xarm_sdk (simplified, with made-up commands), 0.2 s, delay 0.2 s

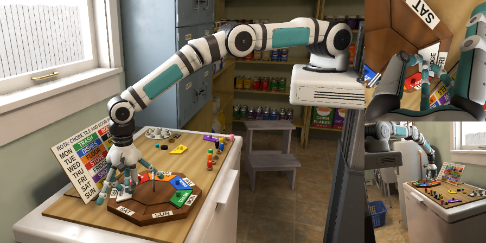R 622 451 52, 0 0 -100, 87 -49 0, 27, tips 0 -21 146, 110 -36 131, 13 17 146, -13 18 147, -110 -36 132. Base. Camera 162 1226 568, 31 -89 -32, -94 -33 -1
arm.set_servo_cartesian([622.4, 450.8, 51.6, -179.9, 0.2, 60.5])
arm.set_gripper_position(146)
arm.move_thumb(0.0, -21.3, 146.1)
arm.move_index(110.3, -36.1, 131.5)
arm.move_middle(12.7, 17.1, 146.2)
arm.move_ring(-13.1, 17.6, 146.7)
arm.move_little(-109.9, -35.8, 131.9)
base.move(0.0, 0.0, 0.0)

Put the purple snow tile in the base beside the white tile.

arm.set_servo_cartesian([620.7, 441.3, 101.3, -179.9, 0.3, 61.5])
arm.set_gripper_position(148)
arm.move_thumb(0.0, -21.5, 146.1)
arm.move_index(113.3, -37.1, 128.5)
arm.move_middle(13.4, 17.9, 146.3)
arm.move_ring(-13.4, 17.8, 146.0)
arm.move_little(-112.9, -36.8, 128.9)
